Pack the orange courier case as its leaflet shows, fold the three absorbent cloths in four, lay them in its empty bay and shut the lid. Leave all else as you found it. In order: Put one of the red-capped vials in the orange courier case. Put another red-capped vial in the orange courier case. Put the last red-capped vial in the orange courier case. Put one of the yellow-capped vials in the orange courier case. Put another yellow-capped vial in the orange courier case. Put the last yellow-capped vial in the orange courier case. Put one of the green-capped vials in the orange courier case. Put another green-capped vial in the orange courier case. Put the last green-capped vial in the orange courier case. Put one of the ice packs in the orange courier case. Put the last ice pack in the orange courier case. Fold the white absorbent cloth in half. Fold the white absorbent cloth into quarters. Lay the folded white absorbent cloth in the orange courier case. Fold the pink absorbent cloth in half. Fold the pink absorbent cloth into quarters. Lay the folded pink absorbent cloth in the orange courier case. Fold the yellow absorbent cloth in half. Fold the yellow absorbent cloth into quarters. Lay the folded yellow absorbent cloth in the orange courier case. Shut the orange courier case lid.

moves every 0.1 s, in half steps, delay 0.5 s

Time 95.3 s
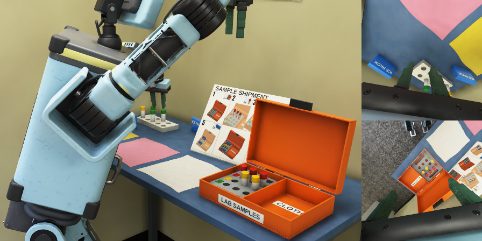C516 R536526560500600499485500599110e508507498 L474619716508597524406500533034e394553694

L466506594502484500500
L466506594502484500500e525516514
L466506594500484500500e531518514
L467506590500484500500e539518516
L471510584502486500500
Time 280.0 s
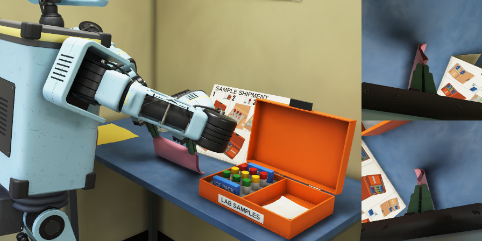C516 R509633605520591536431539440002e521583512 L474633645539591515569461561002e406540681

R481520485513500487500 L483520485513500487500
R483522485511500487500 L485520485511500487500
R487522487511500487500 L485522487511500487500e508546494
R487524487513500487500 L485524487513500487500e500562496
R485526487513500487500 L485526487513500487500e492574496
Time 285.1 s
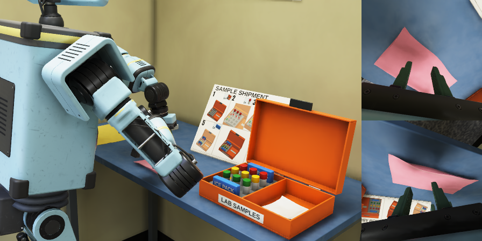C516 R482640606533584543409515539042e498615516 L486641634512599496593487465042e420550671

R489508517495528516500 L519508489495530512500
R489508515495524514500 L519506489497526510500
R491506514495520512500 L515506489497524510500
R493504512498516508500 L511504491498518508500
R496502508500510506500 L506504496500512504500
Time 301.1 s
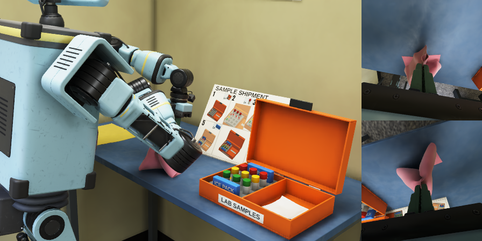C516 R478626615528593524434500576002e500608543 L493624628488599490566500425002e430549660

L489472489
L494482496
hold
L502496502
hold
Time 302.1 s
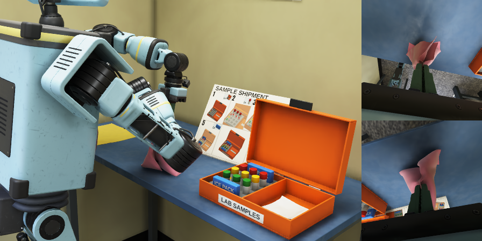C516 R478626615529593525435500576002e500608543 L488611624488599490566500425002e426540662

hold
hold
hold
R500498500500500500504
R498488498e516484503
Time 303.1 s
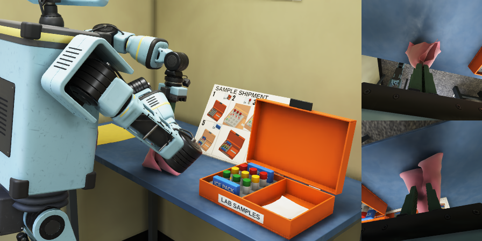C516 R477625614528593524434500575020e501607543 L488610624488599490566500425002e426540662

R530496464498470502500e552444437
R535500458498468502500e553438423
R537502458498466502500e539450416
R536500460498464502500
R536504466498466502500
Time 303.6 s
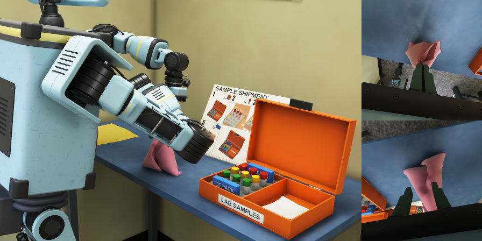C516 R480621609525593527426500567042e511597537 L488610624488599490566500425002e426539662

R536508474498466502500e504486434
R529508484496466500500e501492454
R521506491494466500500
R514504495494466500500
R514506495494466498500
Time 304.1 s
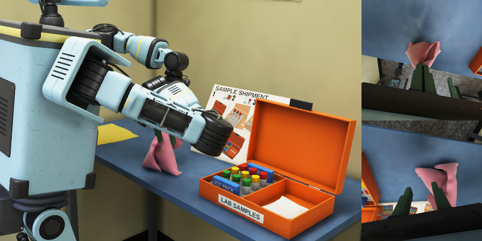C516 R489622598514594532408500539042e520585515 L488610624488599490566500425002e426540662

R514508495494466498500
R516508497494466500500
R516508497496466500500
R514508499496466498500
R516508499494466498500
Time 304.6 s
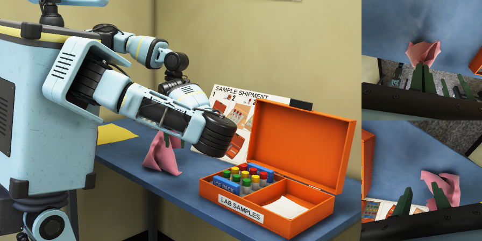C516 R495624595504595531400502507042e520582507 L488610624488599490566500425002e426540662

R518508501494466498500
R516508501494466498500
R516508499496466500500
R516508499496466500500
R518510499494466498500
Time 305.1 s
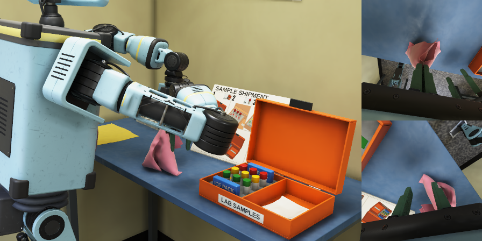C516 R500626594496597526403503474042e521580506 L488610624488599490566500425002e426540662

R518510501494466498500
R516508501496468498500
R516508499496470498500
R514506499496472500500
R510504499496480500500
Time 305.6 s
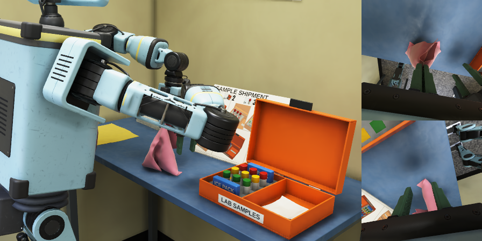C516 R504628594489598519417502444042e522579508 L488610624488599490566500425002e426540662

R508504500498488498500
hold
R500500498500498500500
R500500498
hold
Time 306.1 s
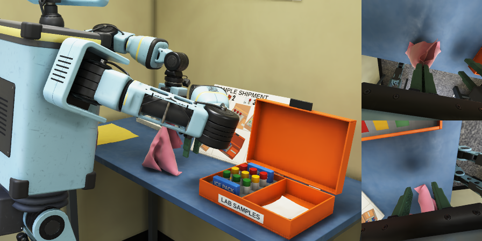C516 R508630594486598512435500424042e522578511 L488610624488599490566500425002e426540662

L500500500500498500500
L494500496502496498500
L486500491504492496500
L483498487506488494500
L483498485506488494500
L483498487508488494500
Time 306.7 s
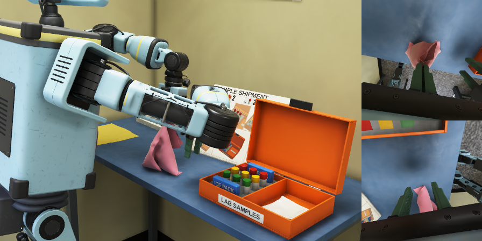C516 R509631594486598511437500422042e522578511 L488610624488599490566500425002e426540662

L481498487508488494500e492474502
L481500485506488492500e492474500
L481500487506486492500
L481500487506486494500
L481504485506488494500
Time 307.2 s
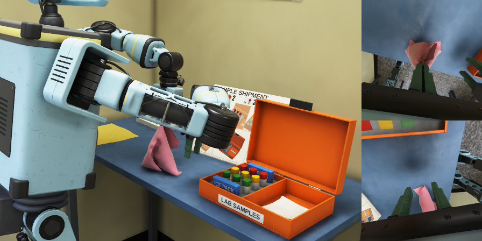C516 R509631594486598511437500422042e522578511 L484610621493600494572501431002e424536664

L481504485508488494500
L481502485508486494500
L479502485508486496500
L479504487508488496500
L479506485508488496500e505480484
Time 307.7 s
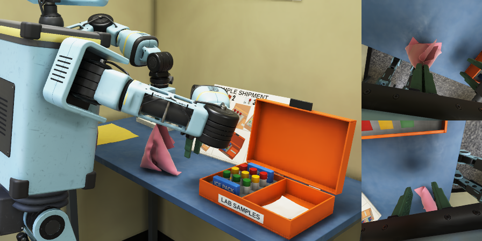C516 R509631594486598511437500422042e522578511 L479610617500600500580500441002e422530664

L479508485508486496500e507480482
Re502494502 L479508485508486496500e507486482
L479508485508488496500e507488482
L479508485508488496500e507486478
L479512487506486496500
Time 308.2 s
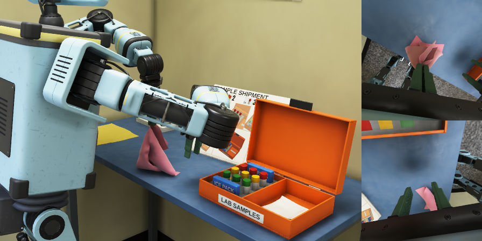C516 R509631594486598511437500422042e522578511 L473611613504600508587500451002e423525661

L483508487506488496500
L487508489506492498500
L492502496504496498500
hold
L500500500
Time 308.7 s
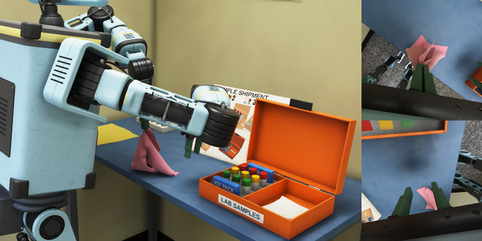C516 R509631594486598511437500422042e522577511 L467613609506599516593501463002e425521655

hold
hold
hold
hold
L500500498
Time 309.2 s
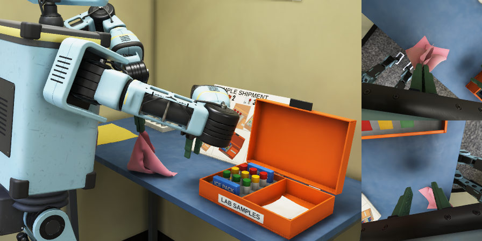C516 R509631594486598511437500422042e522577511 L464614607507598520595500468002e426521653

hold
hold
hold
hold
R491506510500496500468
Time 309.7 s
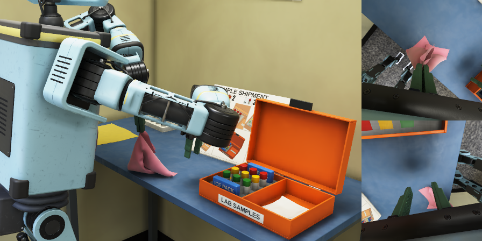C516 R509631594486598511437500422042e522577511 L464615607507598520595500467002e426521653

R483514521500492500500
R474526533498486500500
R465534542500480500500
R457540552500476500500
R453542553500474500500
R459538548500476500500
R468534536500480500500
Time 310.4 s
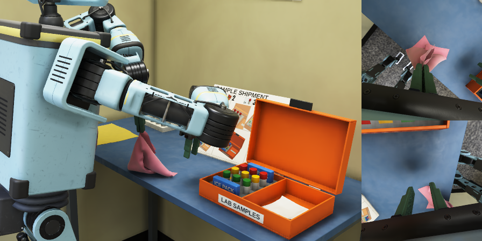C516 R506633597486598510441500419019e522579516 L464615607507598520595500467002e426521653

R479532521500488498500
R487530509502494498500
R492528500
R494528494
R498526496
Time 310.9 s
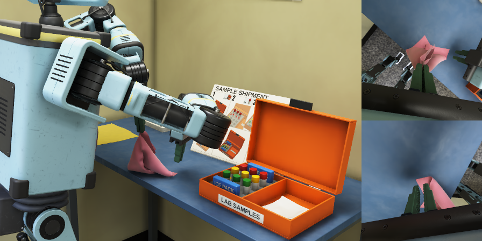C516 R495643611483598506460499408009e518586532 L464615607507598520595500467002e426521653

R500522498
R500518498
R500514498
R500508500
hold
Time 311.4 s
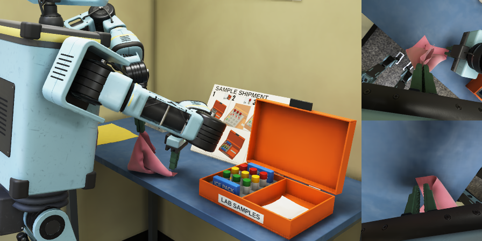C516 R492652612484599506464500407009e516590533 L464615607507598520595500467002e426521653

hold
hold
hold
hold
hold
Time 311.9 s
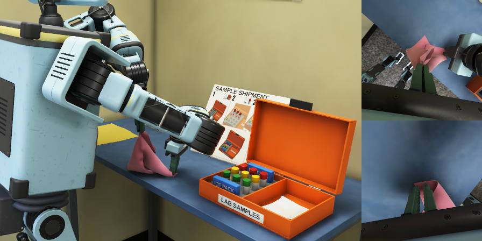C516 R492655611484599506464500407010e515591533 L464615607507598520595500467002e426521653

R504504508
R509504515
R513504517
R513504517
R513504519
R513502519
